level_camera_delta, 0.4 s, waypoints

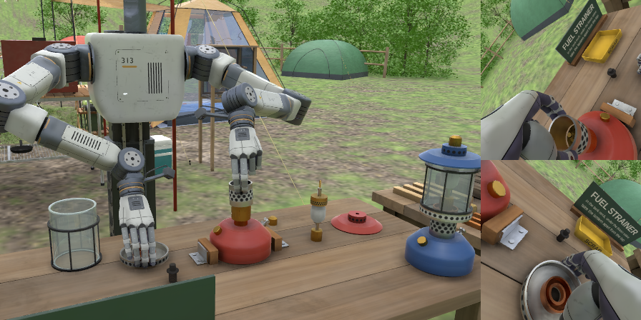R -221 507 1019, 2 100 -4, 38 -4 -92, 96, tips 15 -17 120, 21 109 123, 3 107 125, -12 103 122, -28 101 104. L 9 346 1067, 9 100 -1, -4 2 100, 51, tips 15 -12 124, 23 -79 125, 6 -78 125, -10 -43 56, -22 -42 50. Base. Camera 524, 1 26 97, 100 -2 0

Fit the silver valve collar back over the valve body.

R500501500500500500500t499505502i500492503m500496501r500499500 L500515500500500500485t501485498i500507499m500508498r500500500l500500500 B500500500
